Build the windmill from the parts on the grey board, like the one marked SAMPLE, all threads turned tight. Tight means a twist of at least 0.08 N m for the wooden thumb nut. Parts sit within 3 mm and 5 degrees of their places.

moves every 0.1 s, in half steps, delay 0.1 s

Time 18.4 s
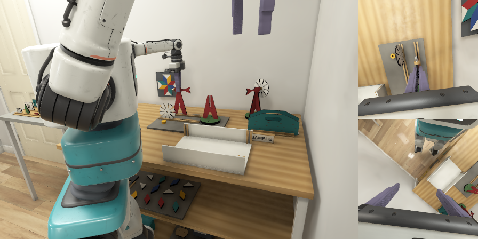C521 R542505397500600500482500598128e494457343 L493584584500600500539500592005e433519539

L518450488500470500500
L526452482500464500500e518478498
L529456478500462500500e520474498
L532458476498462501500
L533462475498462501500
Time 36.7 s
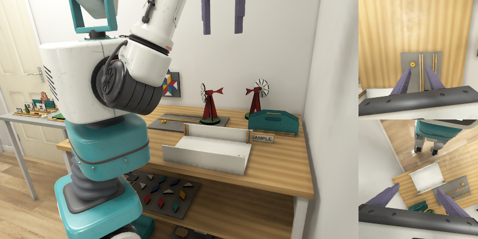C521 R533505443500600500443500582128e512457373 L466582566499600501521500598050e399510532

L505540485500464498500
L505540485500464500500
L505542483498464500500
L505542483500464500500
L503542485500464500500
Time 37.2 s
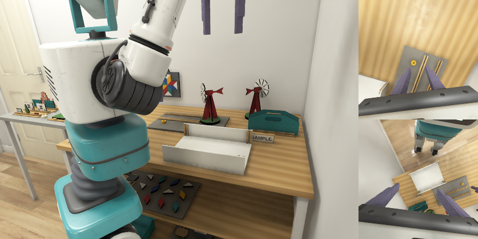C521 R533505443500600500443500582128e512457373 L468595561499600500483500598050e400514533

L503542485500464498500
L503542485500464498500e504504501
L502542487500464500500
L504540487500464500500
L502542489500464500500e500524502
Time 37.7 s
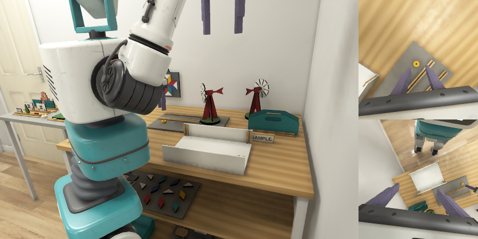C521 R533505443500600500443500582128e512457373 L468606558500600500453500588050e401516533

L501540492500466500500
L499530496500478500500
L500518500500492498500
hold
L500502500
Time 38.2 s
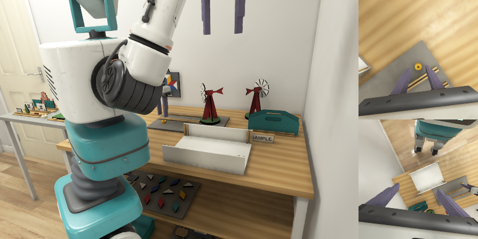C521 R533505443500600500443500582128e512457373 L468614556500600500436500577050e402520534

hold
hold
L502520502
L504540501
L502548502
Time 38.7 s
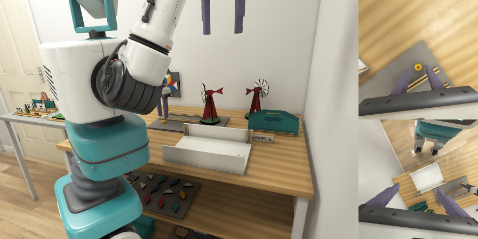C521 R533505443500600500443500582128e512457373 L469618556500600500436500577050e403521534

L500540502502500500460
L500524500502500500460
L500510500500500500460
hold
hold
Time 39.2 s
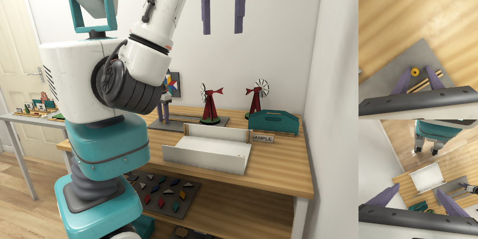C521 R533505443500600500443500582128e512457373 L469624557500600500436500577026e405523534

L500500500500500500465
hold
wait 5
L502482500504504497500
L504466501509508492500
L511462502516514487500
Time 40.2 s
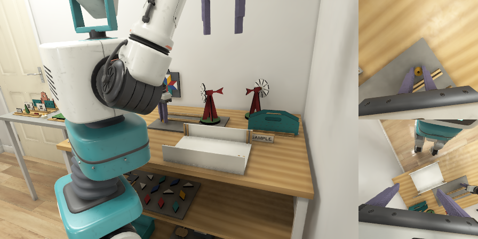C521 R533505443500600500443500582128e512457373 L470620557503600503439499579026e402522534

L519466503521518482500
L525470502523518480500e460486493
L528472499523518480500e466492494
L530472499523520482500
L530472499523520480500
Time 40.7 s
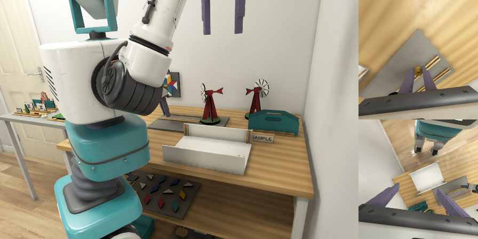C521 R533505443500600500443500582128e512457373 L476612557522595522453491588026e392520532

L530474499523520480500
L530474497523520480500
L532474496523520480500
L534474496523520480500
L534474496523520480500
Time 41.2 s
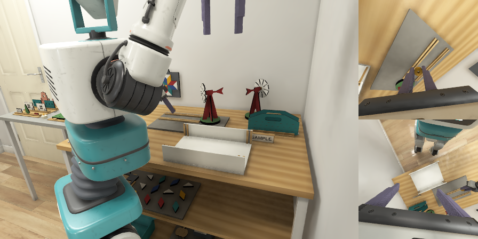C521 R533505443500600500443500582128e512457373 L485605556545582535467479592026e384522530

L532474496523518480500
L532474496523518480500
L533474494523520480500
L533474494523520480500
L533474494523520480500
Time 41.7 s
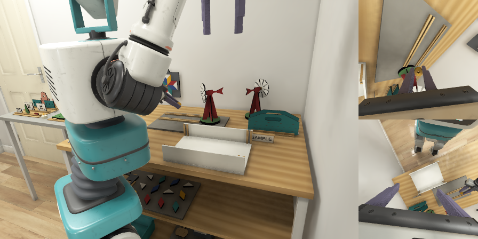C521 R533505443500600500443500582128e512457373 L495597554568561541480463590026e380525529

L533474494523520480500
L533474494525520479500
L533474494525520479500
L535474494523520480500
L535474492523520480500
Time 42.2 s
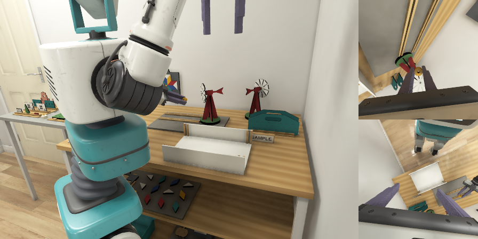C521 R533505443500600500443500582128e512457373 L503591553584540538487448584026e380529529

L535476492525520479500
L533476492525520479500
L533476492525520479500e521512506
L535476492523520480500e528514507
L535478492523520480500
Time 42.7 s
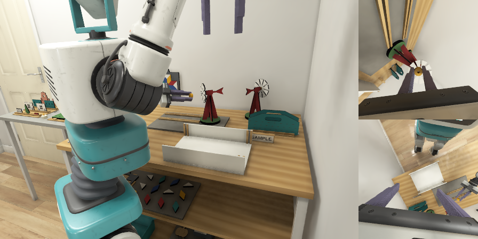C521 R533505443500600500443500582128e512457373 L513584551595515527490433573026e386533530

L533484492523518482500
L533486494523518482500
L526492497514512487500
L518498499
hold
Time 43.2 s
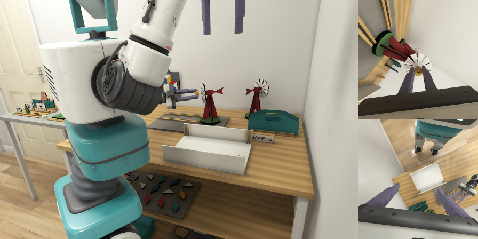C521 R533505443500600500443500582128e512457373 L521582549599499516489424564026e393538532

hold
hold
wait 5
L507502503
L513502504
L513502502500500502500
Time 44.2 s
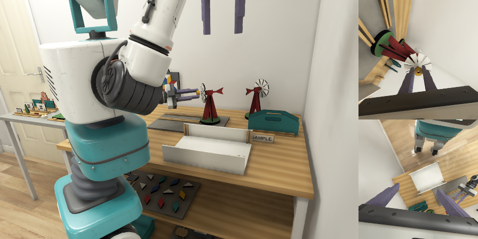C521 R533505443500600500443500582128e512457373 L522582550599500516489424564026e395538532

L509502503
L507500503
L506500501506500501500
L504500499544500506500
L502500500584500513500
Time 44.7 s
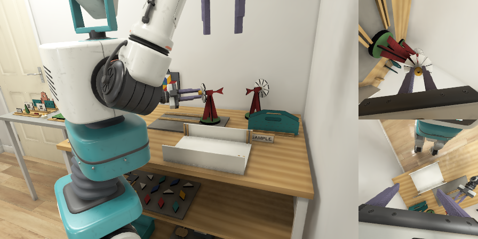C521 R533505443500600500443500582128e512457373 L524582550599500516492415552026e396539532

L500500500601500516500
L500500500604500516500
L500500500605500518500e504498501
L500500500605500518500
L502498500605500518500
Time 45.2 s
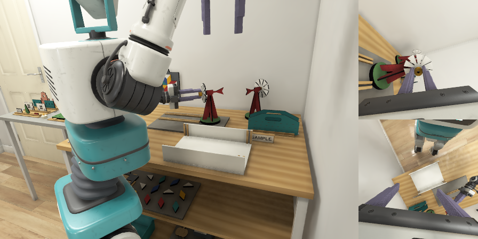C521 R533505443500600500443500582128e512457373 L524582550599500516505405468026e396539532

L500500500604500516500
L500500500604500516500
L500500500605500518500e504498501
L500500500603500518500
L500500500605500518500
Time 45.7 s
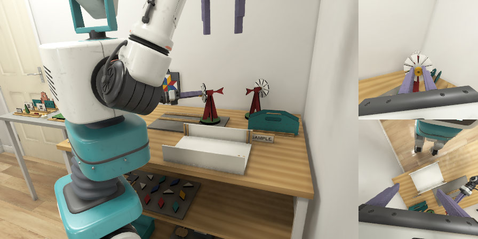C521 R533505443500600500443500582128e512457373 L524582550599500516516477404026e396539532

L500500500605500518500
L500500500605500518500
L500500500605502518500e502494502
L500500500605502518500
L502500500605500518500
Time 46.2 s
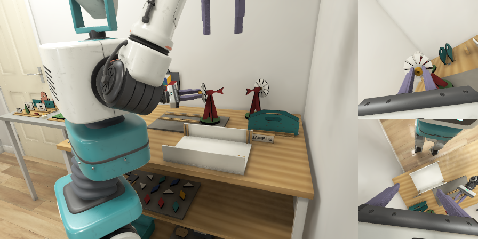C521 R533505443500600500443500582128e512457373 L524582550599500516511570429026e396539532

L500500500604500516500
L500500500604500516500
L500500500605500518500e504498501
L500500500605500518500
L500500500605500518500
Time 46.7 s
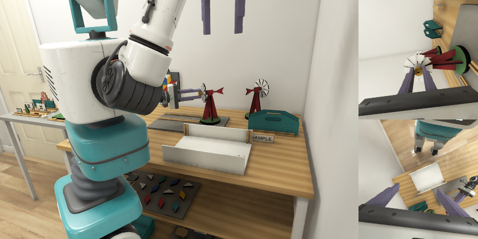C521 R533505443500600500443500582128e512457373 L524582550599500516497598520026e396539532

L500500500605500518500
L500500500596500515500
L500500500561500509500
hold
hold
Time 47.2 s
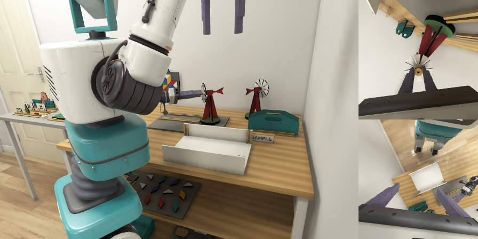C521 R533505443500600500443500582128e512457373 L524582550599500516487556582026e395540532

hold
L500500500500500500500
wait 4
L491500504
L481502506492500499500
L485502505454500494500e494490501
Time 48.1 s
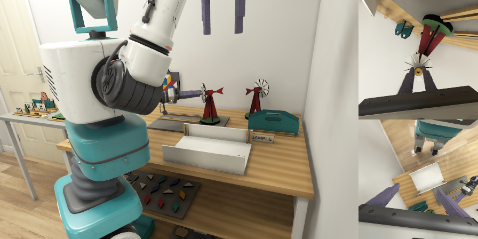C521 R533505443500600500443500582128e512457373 L522582551599500516487558581026e394539531

L494502503414500487500e500490502
L500500500396500484500
L502500500391498483500
L500500500391498483500
L500500500393500481500
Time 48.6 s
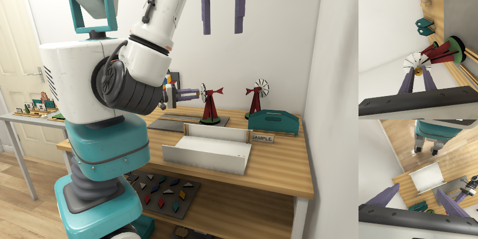C521 R533505443500600500443500582128e512457373 L521582551599501516499600501026e394538532

L500500500393500481500
L500500500391500483500e502492502
L500500500391498483500
L500498500391498483500
L500500500391500483500
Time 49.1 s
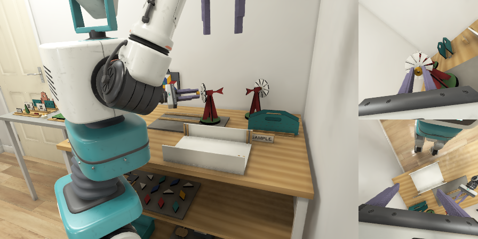C521 R533505443500600500443500582128e512457373 L521582551599501516513552416026e394538532

L500500500391500483500
L500502500391498483500
L500500500391498483500e504498501
L500500502391498481500
L500500502391498481500
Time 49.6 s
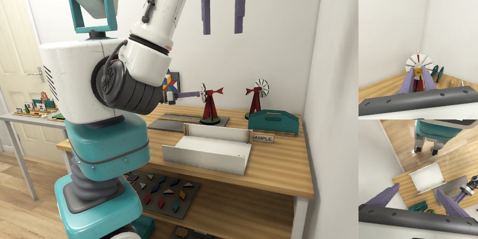C521 R533505443500600500443500582128e512457373 L521582551599501516514452413026e394538532

L500500500391498483500
L500500500391500483500e502494502
L500500500391500483500
L500498500391498483500
L500500500391498483500
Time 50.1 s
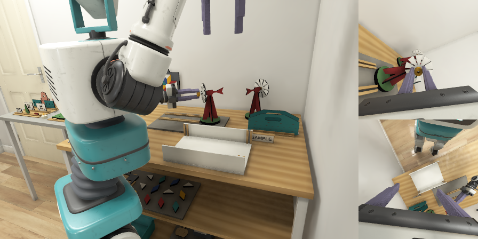C521 R533505443500600500443500582128e512457373 L521582551599501516502400497026e394537532

L498500500399500484500
L500500500437500489500
hold
hold
L500500500500500500500
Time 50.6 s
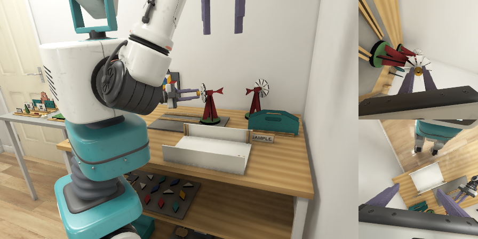C521 R533505443500600500443500582128e512457373 L521583551599501516494411544026e394538532

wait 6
L508500501
L514500499500500498500
L516500501
L512500500502500500500
L506500501515500503500e509494503
L502498502529500505500
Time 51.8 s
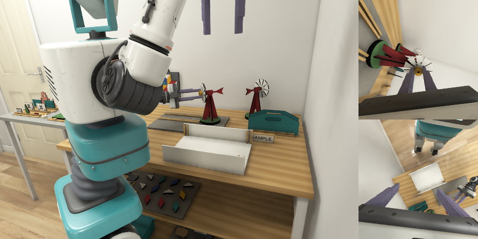C521 R533505443500600500443500582128e512457373 L524583551599500516493410543026e397538532

L500498502538500505500
L500498500538498505500
L500498500538498505500
L500498500538500505500
L500498500538500505500
